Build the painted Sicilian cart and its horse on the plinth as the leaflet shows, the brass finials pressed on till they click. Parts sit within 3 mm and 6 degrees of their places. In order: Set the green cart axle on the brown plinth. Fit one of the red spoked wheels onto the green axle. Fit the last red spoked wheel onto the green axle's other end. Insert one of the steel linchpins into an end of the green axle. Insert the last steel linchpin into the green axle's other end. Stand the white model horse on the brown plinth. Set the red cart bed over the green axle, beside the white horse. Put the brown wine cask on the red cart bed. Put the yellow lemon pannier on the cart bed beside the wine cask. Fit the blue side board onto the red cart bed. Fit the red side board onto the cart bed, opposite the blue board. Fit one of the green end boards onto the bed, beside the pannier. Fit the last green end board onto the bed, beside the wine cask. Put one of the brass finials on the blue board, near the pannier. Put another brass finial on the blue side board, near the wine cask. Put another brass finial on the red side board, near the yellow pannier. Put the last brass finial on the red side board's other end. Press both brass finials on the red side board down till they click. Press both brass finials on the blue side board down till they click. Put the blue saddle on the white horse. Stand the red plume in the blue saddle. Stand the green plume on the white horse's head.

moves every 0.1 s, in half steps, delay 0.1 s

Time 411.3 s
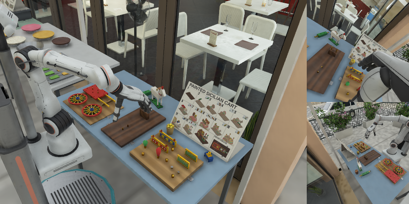C536 R478702501500600501581500559136t521485675i530648677m506649678r482650673l460647646e361643521

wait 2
Ri501500500m501500500r500485502l500497502
Ri503500500m502500500r501441491l502469509
Ri503500500m503500500r502417458l509424494
Rr503432425l510415454
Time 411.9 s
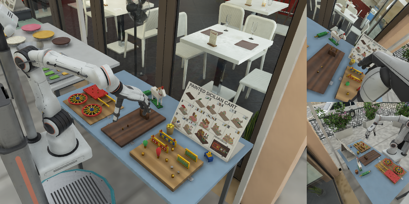C536 R478702501500600501581500559136t521485675i532648677m507649678r483605669l462624654e361643521

Rr502471436l506448436
Rr501495468l501487452
Rl500502483
Ri501498501r501500497l501502492
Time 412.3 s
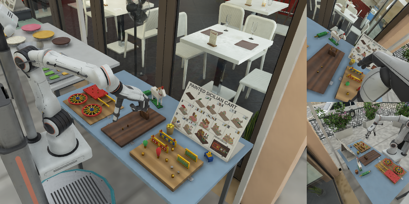C536 R478702501500600501581500559136t521484675i533648677m509649678r485557596l469554590e361643521

R501500515500496500500t500506501i501491501m500494500
R503500541500488500500t500511502i500486501m500488500
R506500568500480500500t500512501i500489500m500488500
R508500586500476500500t500512500i500490499m500488500
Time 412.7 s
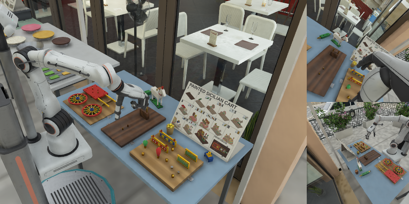C536 R478702507499600500577500564123t521493677i533636678m509640678r486557594l470556585e361643520

R509500596500474500500t500510500i500489500m500488500
R509502601503470499500t500511500i500488500m500488500
R509506601503470499500t500511500i500487500m500488500
R509512596503470499500t500510500i500488500m500488500
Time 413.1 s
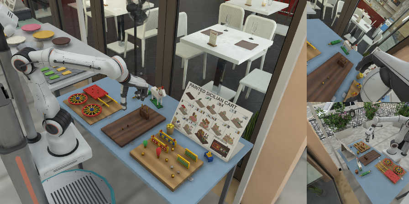C536 R480703527499600499562501579094t521507677i534621678m509625678r486557594l470556585e362642515

R507518596504468499500t500510500i500488500m500488500
R508520598504468499500t500510500i500488500m500488500
R509522596504468499500t500510500i500489500m500488500
R509526596504466499500t500510500i500495500m500489500
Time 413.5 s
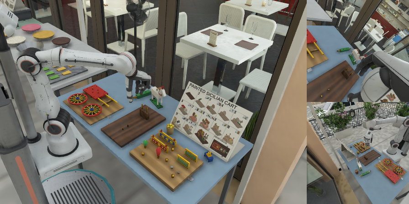C536 R482707549499600499541502591065t521520677i534605678m509609678r486557594l470556585e369641511

R507526594504468499500t500510500i500497500m500495500
R507526594504468499500t500502499i500497499m500498499
R509524596504468499500t501513498i499491499m500492498r499501497l500500497
R509526596504468499500t500503500i500499500m500499500r499500500l501500500
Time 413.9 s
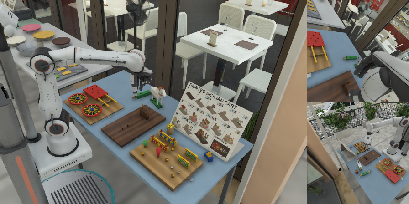C536 R484713569499600499517502599049t522529676i533599678m509601677r486557593l470556585e382640511

R507526594503468499500t500508499i500498500m500497500r500500499l500500499
R507526594503468499500t499497501i501504501m500504501r500500502l500500501
R509528594504468499500l500500501
R508532592504470499500
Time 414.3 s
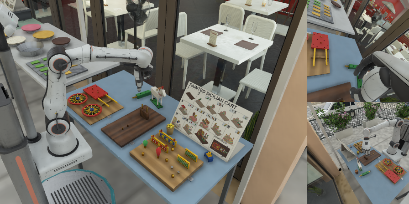C536 R485719590499600498492502600042t521535676i534598678m509599677r486557593l470556584e397642518

R509540590504470499500i500501500
R506544585504472499500
R507552583504474499500
R506556579503476499500
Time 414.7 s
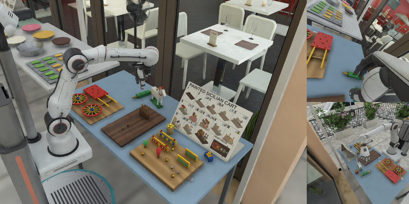C536 R487728610499600499470501596046t521533677i534600678m509600678r486557594l470555585e412647528

R508562575503478499500
R507566570504480499500
R506570568504480499500
R507570566503480499500
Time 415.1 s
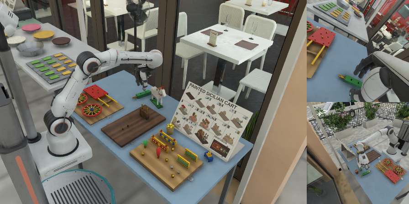C536 R488742627499600499455501589046t521533677i534600678m509600678r486557594l470556585e424657540

R505562559503484499500
R504550548503486499500
R503530529
R503512510503498499500
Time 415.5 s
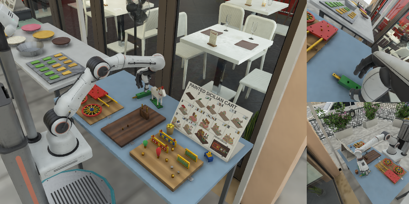C536 R489755639499600498444501583046t521533677i534600678m509600678r486557594l470556585e433669551

hold
R501498498503500499500
hold
R501512498
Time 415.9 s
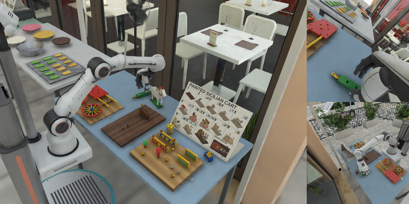C536 R489756640499600499443500582046t521533677i534600678m509600678r486557594l470556585e434670552

R503536497
R503548497
R503544499503500499500
R501528498
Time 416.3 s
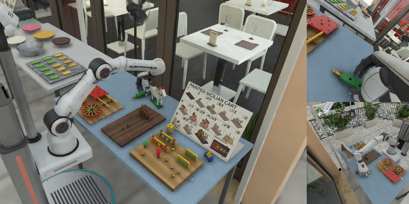C536 R490764640499600499443500582046t521533677i534600678m509600678r486557594l470556585e435672553

hold
hold
Rt500501500i500499500
Rt500506500i500494500m500495500
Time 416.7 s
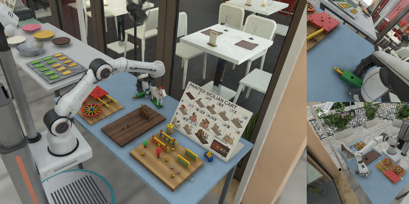C536 R490766639500600500444499583046t521533677i534600678m509600678r486557594l470556585e435673553

hold
Rt500505500i500494500m500495500
Rt500504500i500494500m500495500
Rt500504500i500494500m500495500
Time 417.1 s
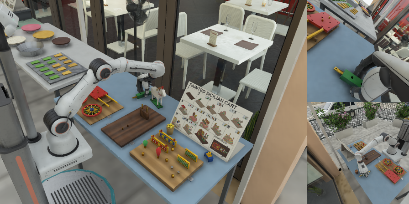C536 R490766639500600500444499583033t521539677i534593678m509595678r486557594l470556585e435673553

Rt500505500i500494500m500495500
Rt500505500i500494500m500495500
Rt500500499i500499499m500495500
Rt500502499i499497499m501500500
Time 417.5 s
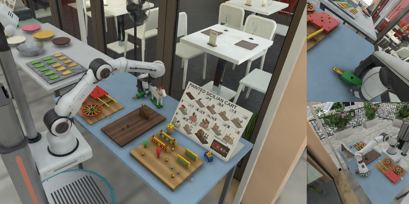C536 R490766640500600500444499583025t521542677i534588679m509589678r486557594l470556585e435672553

Rt501515496i498492498m500496498r500500498l501500498
Rt502527492i498487496m500491495r500500496l501500496
Rt504533489i497483494m499486494r500500496
R499488497r500500496l501501496
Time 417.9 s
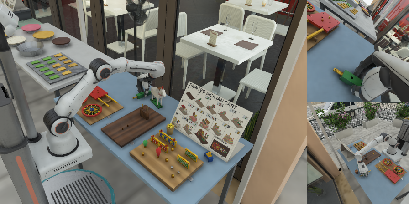C536 R490766639500600500444499583022t521544676i534587678m509588677r486557591l470556582e435673553

R499472497r500500496l501501496
R498458499r500501496
R498456499r500501496l500501497
R499468497r500501496l500501497
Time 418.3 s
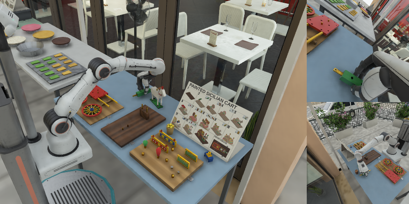C536 R490760640500600501444499583022t521544676i533587678m509588677r486557586l470557578e435671553

R499484497
Rr500501497l500501497
hold
Rr499502498l500501498
hold
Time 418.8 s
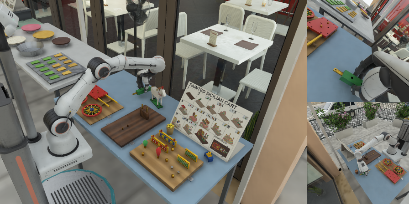C536 R490758640500600500444499583022t521544676i533587678m509588677r486559581l469559573e434670552

hold
R499496497r500502498
hold
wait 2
R499470497500506500500
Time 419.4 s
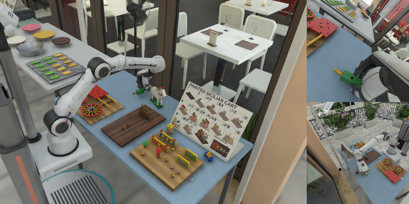C536 R490757639500600500444499583022t521544676i533587678m509588677r486561579l469559572e434670552

R499440497500512500500
R499412496500516500500
R501404492500520500500
R501404479500526500500
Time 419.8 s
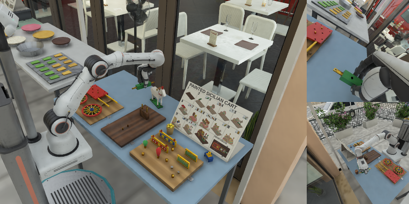C536 R490744639500600500452500588022t521544676i533587678m509588677r486561579l469559572e431666550

R500418464500532500500
R501442448502536501500
R503464437502536501500
R505482432500536500500
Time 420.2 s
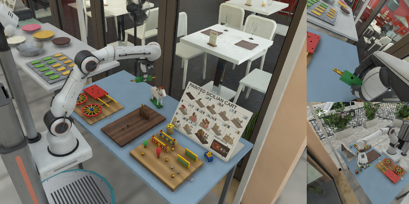C536 R491729630499600501475499597022t521544676i533587678m509588677r486561579l469559572e422656540

R504492429498536499500
R502496429500536500500
R502498427500536500500
R503498425498536499500
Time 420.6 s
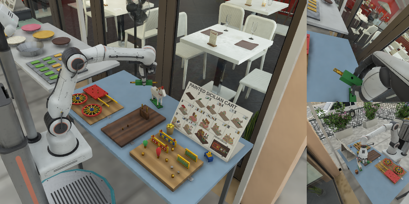C536 R492728615499600502503498600022t521544676i533587678m509588677r486561579l469559572e411647529

R502498429498534499500
R504498427498534499500
R502496427498536499500
R502496427498536499500
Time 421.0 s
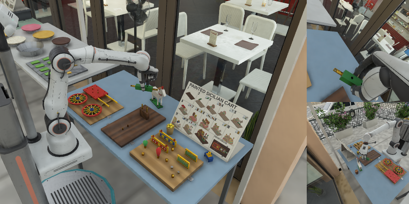C536 R493728600499600502530498595022t521544676i533587678m509588677r486561579l469559572e399642520

R502496427498536499500
R504498429498536499500
R504500427498536499500
R504506429497534501500
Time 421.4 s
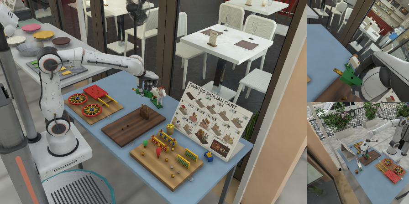C536 R494727584500600502556498583022t521544676i533587678m509588677r486561579l469559572e388640514

R503516436497534501500
R502534458498524499500
R500548483498514499500
R499536496
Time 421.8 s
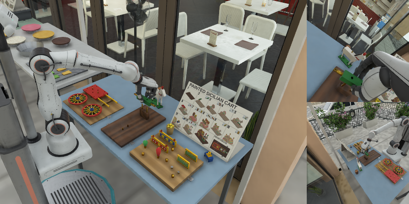C536 R494733573500600503572498569022t521544676i533587678m509588677r486561579l469559572e381640511

hold
hold
R500498500498500499500
hold
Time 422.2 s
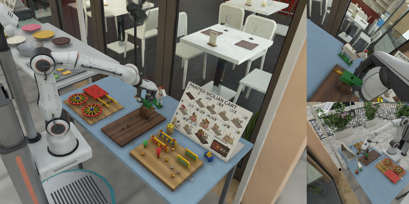C536 R494736572500600502573499568022t521544676i533587678m509588677r486561579l469559572e381640511

hold
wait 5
R499502502
R499506502t506531490i498484495m499486494
R500508500
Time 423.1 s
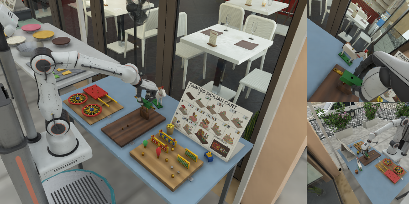C536 R494736573500600501573499568022t521544676i533587678m509588677r486561579l469559572e382640511

R500508500
R500510500
R498510499
R499510497
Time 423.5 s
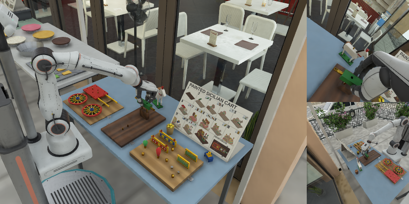C536 R494739573499600501573499568022t522544676i534587679m509588677r486561579l469559572e383640512

R499512497
R500508500
hold
hold
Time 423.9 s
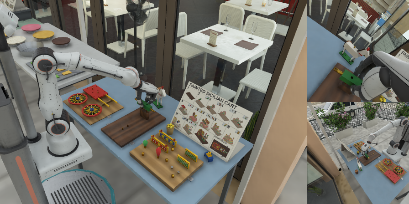C536 R494741573499600501573499568022t522544677i534587679m509588677r486561579l469559572e383640512

R498508499
R498518499
R500524500
R500522500
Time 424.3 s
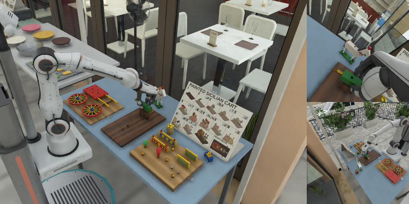C536 R494744573500600501573499568022t522544677i534587679m509588677r486561579l469559572e384640512

R498522499
R498520499
R498512499
hold
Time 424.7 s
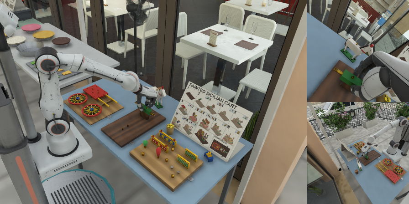C536 R494748573499600501573499568022t522544677i534587679m509587677r486561579l469559572e386640513

hold
R500500500t503523493i498487496m499490496
Rt501508498i499496499m500496499
Rt500499500i500501500m500501500
Rt500499500i500501500m500501500
Rt500499500i500502500m500502500
Rt500499500i500502500m500502500
Rt500495500i500507500m500506500r500499502l500499502
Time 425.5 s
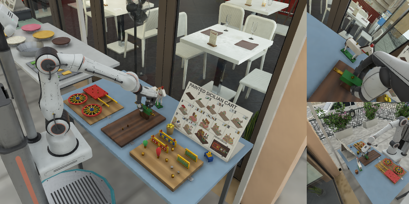C536 R494748573500600501573499568027t521541677i534589679m509590678r486561579l469559572e386640513

Rt500493499i500508499m500506500
Rt500496500i500505499r500497508l501498507
Rt500499500r500498505l501499505
R498496499t500501500r500496506
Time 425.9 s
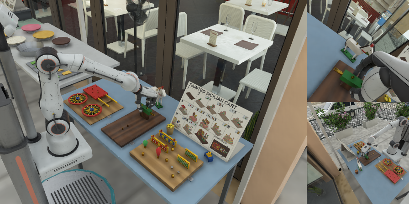C536 R494749573500600501573499568039t521535677i534597678m509596678r486558585l469557577e386640513

R498478499r500497505l501498504
R499458497l501498504
R501446498r500500503l501499504
R500446500r500501502
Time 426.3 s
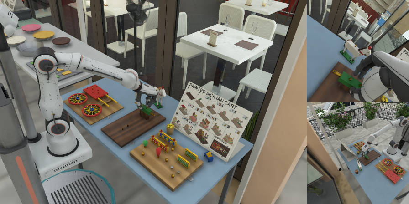C536 R494743573500600502573499568038t521536676i534596678m509596678r486555591l470555582e384640512

R500442500l500500502
R499444497r500501502
R499464497l500500501
hold
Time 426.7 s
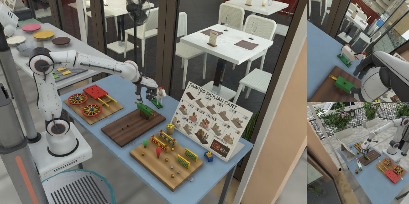C536 R494731573500600502573499568038t521536676i534596678m509596678r486556593l470555584e380640511

hold
hold
hold
Rt500495501i499507502m500495497
Rt499479503i496524504m499477480
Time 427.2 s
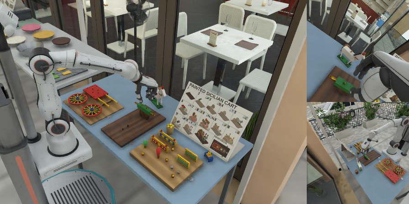C536 R494731573500600501573499568038t521536676i534597678m509596678r486557594l470555585e380640511

Rt500462502i494535502m499466453
Rt500458498i493539497m500475439
Rt501470495i492527494m501491454
Ri494514496m501500479
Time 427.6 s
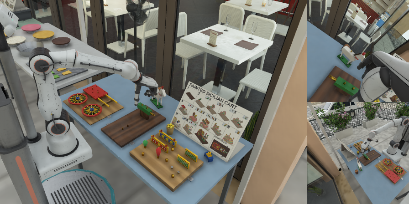C536 R494731573500600501573499568086t521494678i527641679m508561618r486557594l470555585e380640511

Rm501501493
Rt500498500
hold
hold
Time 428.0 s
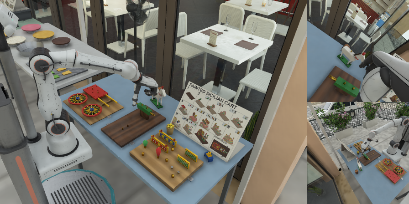C536 R494731573500600501573499568099t521484675i522646677m509562605r486557594l470555585e380640511

hold
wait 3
R496498501
R473498503495502496500
R446500509490506492500
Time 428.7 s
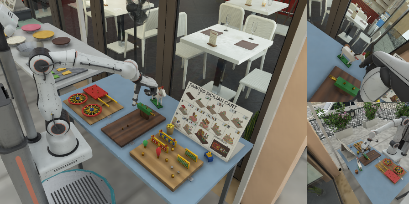C536 R494731573500600501573499568098t521484675i522646677m509562605r486557594l470555585e380640511

R423500513484508490500
R413500514481508489500
R413504514479508488500
R416508515481508489500
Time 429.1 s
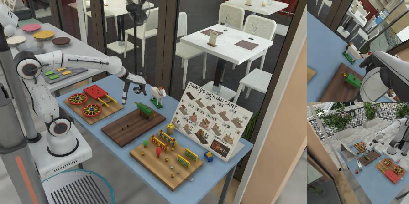C536 R477731575508599489577501563098t521484675i522646677m509562605r486557594l470555585e368642503

R418512516481508489500
R416514515479508488500
R416516515478508490500
R414518515478508490500
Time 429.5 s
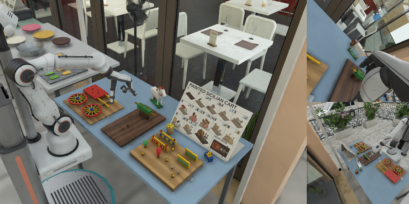C536 R460733577516595474582502558098t521484675i522646677m509562605r486557594l470555585e365644491

R412520516476510490500
R409520517476510490500
R407522516474510489500
R406528516474510489500
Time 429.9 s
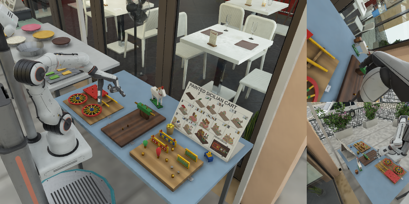C536 R441737580524588458586501552098t521484675i522646677m509562605r486557594l470555585e375643490

R405538518475510491500
R406546516477510492500
R411554513479510493500
R422554511482510496500
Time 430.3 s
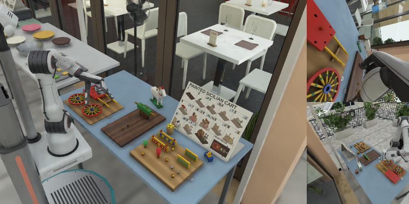C536 R420744583530577443589499546098t521484675i522646677m509562605r486557594l470555585e381640508

R436548507486508497500
R456534504490506499500
R481516500
R496504499
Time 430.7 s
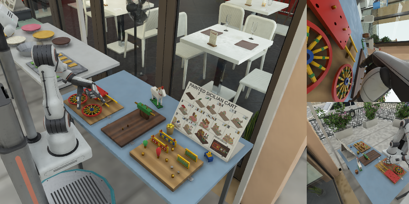C536 R408753584531570436591499542098t521484675i522646677m509562605r486557594l470555585e378642527

hold
hold
hold
hold
hold
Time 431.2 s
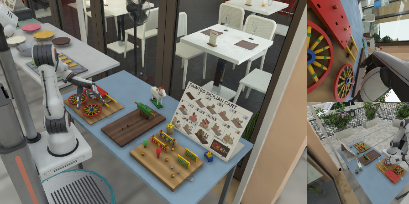C536 R408753584529571435591500541098t521484675i522646677m509562605r486557594l470555585e378642527

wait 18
R501522498
R501542498
R503548499499498502500
R503538499
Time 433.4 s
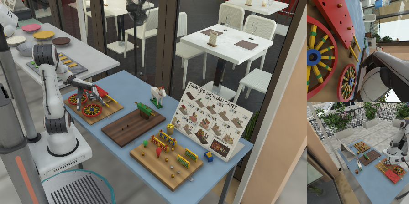C536 R408758584529570435591500541098t521484675i522646677m509562605r486557594l470555585e377642531

R501520498502500501500
hold
hold
hold
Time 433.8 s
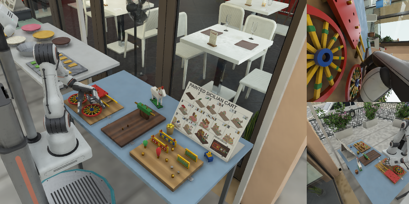C536 R408763584529570435591501542098t521484675i522646677m509562605r486557594l470555585e376643534

hold
Rt500509501i500494501
Ri500489501
Rt500508501i500496500
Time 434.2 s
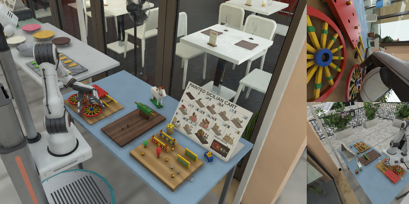C536 R408763584529571435591501542090t521489676i522641679m509562605r486557594l470555585e376643534

Rt500505502i500501500
Rt500512503i500495502m500500496r500501497l501501497
Rt500518503i500485503r500500496l501501496
Rt500518503i500484504m500500495r500500496
